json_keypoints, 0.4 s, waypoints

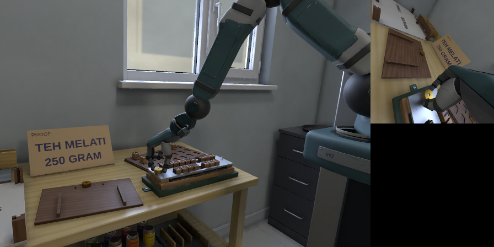R 369 -431 67, 0 0 -100, 56 -83 0, 13, tips 13 27 125, 15 65 125, 6 45 70. Base. Camera 724 213 365, -56 -80 -20, -82 56 5
{"arm": {"points": [368.6, -430.4, 187.5, 359.5, -417.1, 67.4, 377.8, -444.2, 67.5], "thumb": [13.0, 26.8, 124.9], "index": [15.4, 64.6, 125.4], "middle": [6.5, 44.5, 69.8]}, "base": [0.0, 0.0, 0.000]}

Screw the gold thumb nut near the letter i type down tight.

{"arm": {"points": [368.3, -430.6, 187.0, 358.5, -415.8, 67.0, 378.7, -445.5, 67.1], "thumb": [3.2, 26.2, 124.8], "index": [25.9, 65.9, 125.2], "middle": [6.5, 44.5, 69.0]}, "base": [0.2, 0.0, 0.000]}
